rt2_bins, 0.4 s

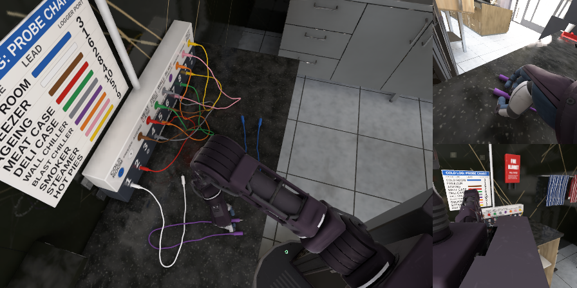R 155 -398 10, -34 25 -90, 59 80 0, 13, tips 14 21 91, 15 57 91, 5 36 63, -8 34 56, -18 33 50. Base. Camera 318 -253 903, -30 -40 -87, -77 64 -3

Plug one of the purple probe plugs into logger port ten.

0 128 128 120 128 128 128 215 128 128 128 128 128 128 128 128 128 128 128 128 128 128 128 128 128 128
